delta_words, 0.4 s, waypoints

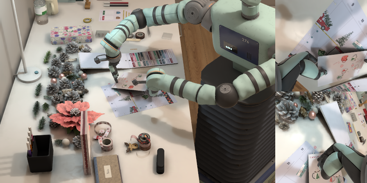R -87 1265 1589, 26 86 -43, -16 48 86, 0, tips 18 37 68, 13 50 107, 5 37 63. L 46 1253 1549, -28 26 92, -32 -93 16, 0, tips 13 -35 104, 18 -40 105, 3 -42 104. Camera 1300, 0 64 77, 100 0 0

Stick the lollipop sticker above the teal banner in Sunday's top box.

R left 4 up 14 away 3 tipaway 2 cw 17 tipleft 1t500500500i501491498m500500500 L right 20 up 22 near 10 ccw 1t506465476i496526483m501511494
